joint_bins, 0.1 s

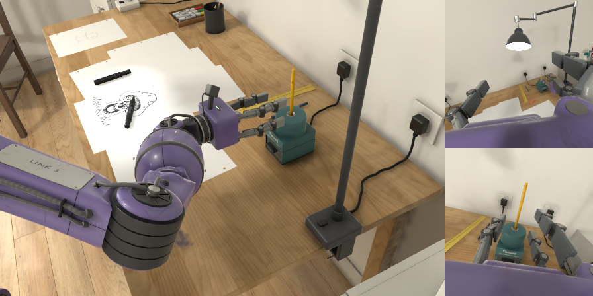R joints 12 74 -10 109 -28 -67 -71, 574 -593 181, 75 -65 -9, -65 -76 0, 59. L joints 79 34 -13 137 -131 69 28, 508 -111 533, 51 -86 -7, -86 -51 2, 128. Torso joints 416. Camera -174 -791 768, 67 29 -68, 33 -94 -8

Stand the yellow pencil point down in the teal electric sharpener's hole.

118 139 139 140 153 125 123 143 128 128 128 128 128 128 128 255 128
